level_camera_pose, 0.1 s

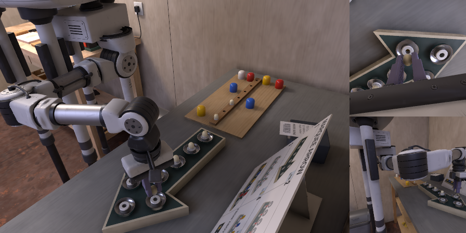R -92 503 421, 0 100 0, -86 0 -51, 17. Base. Camera 597, -4 56 83, 100 7 0
R477626355500600500414500449017 B500500500

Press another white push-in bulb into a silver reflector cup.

R477630355500600500414500449000
